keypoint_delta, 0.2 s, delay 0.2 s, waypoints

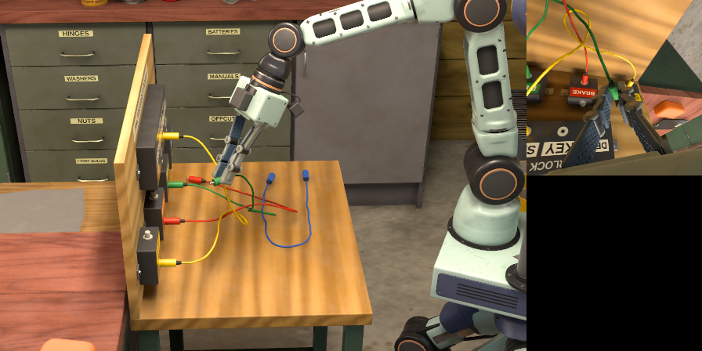R -74 836 1395, -43 86 -27, 55 1 -84, 13. Base. Camera 1043, 0 52 86, 100 0 0

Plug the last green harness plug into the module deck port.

R454475475496501540465500556 B499500500
